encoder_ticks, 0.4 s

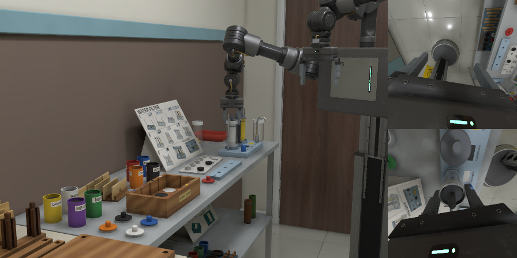R joints 112 22 104 122 60 6 -100, 259 -592 162, 0 0 -100, -73 68 0, 56. L joints 142 10 -116 105 -61 45 -160, 452 81 407, 0 0 -100, 26 -97 0, 110. Torso joints 804. Base. Camera 1800 1143 528, -59 -79 -17, -80 60 0
3322,2298,3236,3435,2733,2113,914,56,3664,2157,726,3242,1360,2564,231,110,804,0,0,2048

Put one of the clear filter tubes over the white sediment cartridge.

3322,2299,3236,3437,2734,2111,911,68,3665,2157,726,3242,1360,2564,231,110,804,0,0,2048
